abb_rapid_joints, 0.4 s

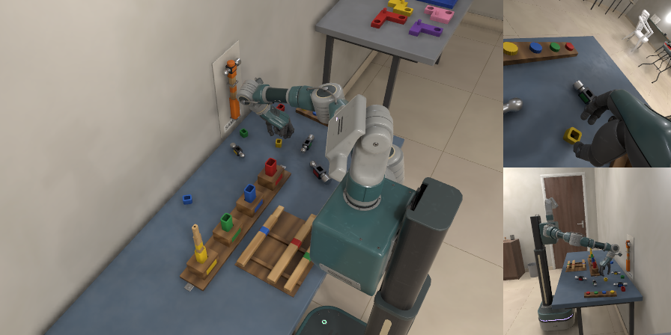R joints 77 43 -96 45 -100 107 -21, 537 -450 61, 1 0 -100, -92 -40 -1, 36, tips 15 22 125, 24 72 125, 6 72 125, -10 40 66, -21 39 60. Torso joints 615. Base. Camera -130 646 1304, 39 -54 -74, -83 -55 -4
MoveAbsJ [76.9,43.1,-95.6,45.2,-99.8,106.7,-21.4], vmax, fine, tool0;
g_MoveTo 35.5;
Set_thumb [14.8,21.8,124.7];
Set_index [23.8,72.1,125.1];
Set_middle [6.2,72.4,125.2];
Set_ring [-9.8,40.1,66.2];
Set_little [-21.3,38.9,59.8];
Set_torso [614.6];
Set_base [0.0,0.0,0.0];

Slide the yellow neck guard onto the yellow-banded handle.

MoveAbsJ [75.8,42.3,-95.7,43.7,-99.9,105.5,-21.8], vmax, fine, tool0;
g_MoveTo 35.8;
Set_thumb [14.7,21.7,124.6];
Set_index [23.8,71.9,125.2];
Set_middle [6.2,72.6,125.2];
Set_ring [-9.9,39.8,66.3];
Set_little [-20.6,38.8,59.3];
Set_base [0.0,-0.1,0.0];
